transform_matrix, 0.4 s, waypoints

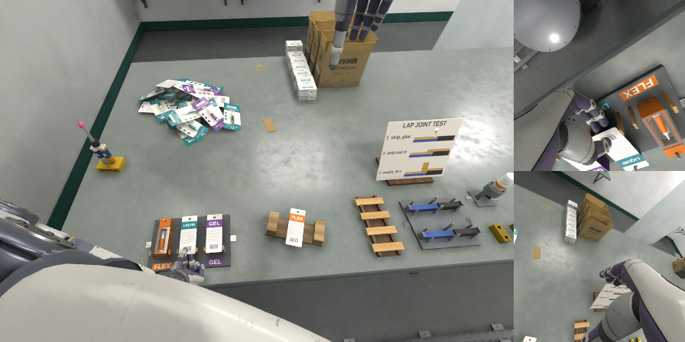R 583 68 582, 0 0 -100, 100 0 0, 96, tips 15 -12 123, 21 106 124, 4 106 125, -13 107 122, -28 104 102. L 256 323 48, 81 46 -38, 26 30 92, 15, tips 15 -32 124, 23 -62 125, 6 -61 125, -10 -41 64, -21 -39 58. Base. Camera 118 30 799, 55 24 -80, 40 -92 0
right matrix: 0.001 1.000 0.000 0.583 1.000 -0.001 0.000 0.068 0.000 0.000 -1.000 0.582; gripper: 0.096; thumb: 0.015 -0.012 0.123; index: 0.021 0.106 0.124; middle: 0.004 0.106 0.125; ring: -0.013 0.107 0.122; little: -0.028 0.104 0.102
left matrix: -0.531 0.259 0.807 0.256 0.838 0.299 0.456 0.323 -0.123 0.918 -0.376 0.048; gripper: 0.015; thumb: 0.015 -0.032 0.124; index: 0.023 -0.062 0.125; middle: 0.006 -0.061 0.125; ring: -0.010 -0.041 0.064; little: -0.021 -0.039 0.058
base: 0.000 0.000 0.000

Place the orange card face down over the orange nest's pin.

right matrix: 0.001 1.000 -0.001 0.583 1.000 -0.001 0.000 0.068 0.000 -0.001 -1.000 0.581
left matrix: -0.524 0.266 0.809 0.240 0.844 0.290 0.452 0.301 -0.114 0.920 -0.376 0.051; gripper: 0.014; ring: -0.010 -0.040 0.066; little: -0.021 -0.039 0.059
